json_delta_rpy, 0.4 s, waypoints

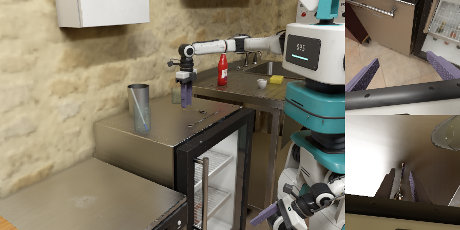R 451 -455 915, 0 0 -100, -65 -76 0, 39. L 314 158 615, 68 -20 -71, -21 -97 8, 128. Camera 714 974 1364, -13 -94 -33, -99 14 -1

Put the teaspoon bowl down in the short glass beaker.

{"right": {"position": {"x": 0.0, "y": -1.4, "z": -23.1}, "rotation": {"roll": 0.0, "pitch": -0.2, "yaw": -0.5}}, "left": {"position": {"x": 0.2, "y": 0.0, "z": 0.0}}}
